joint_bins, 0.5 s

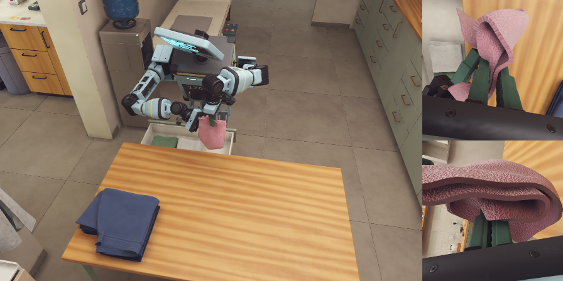R joints 106 22 -73 106 -144 32 -78, 566 119 1015, 50 85 -17, 35 -38 -86, 2. L joints 153 17 -101 60 -64 103 -56, 595 140 1099, 0 0 -100, 99 -16 0, 10. Torso joints 330. Base. Camera 1671 326 2033, -71 -13 -69, -17 98 0

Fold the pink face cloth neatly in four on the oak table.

128 128 128 128 128 128 128 0 129 127 129 125 128 130 127 21 128 128 128 128
